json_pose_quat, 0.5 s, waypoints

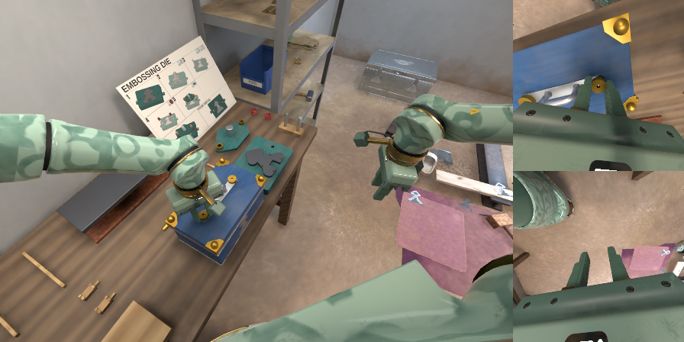R 310 -417 1017, 0 0 -100, 85 -53 0, 31. L 423 -1 958, 0 1 -100, -20 98 1, 22. Base. Camera 100 -27 1502, 59 -21 -78, -34 -94 0
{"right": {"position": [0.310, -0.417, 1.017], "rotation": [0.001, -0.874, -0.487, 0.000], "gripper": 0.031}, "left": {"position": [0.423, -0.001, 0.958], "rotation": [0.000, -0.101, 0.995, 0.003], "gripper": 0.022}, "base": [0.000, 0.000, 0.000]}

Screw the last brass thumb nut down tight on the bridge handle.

{"right": {"position": [0.310, -0.417, 1.016], "rotation": [0.001, -0.874, -0.486, 0.000], "gripper": 0.032}, "left": {"position": [0.424, 0.000, 0.958], "rotation": [-0.001, 0.306, 0.952, 0.003], "gripper": 0.037}}
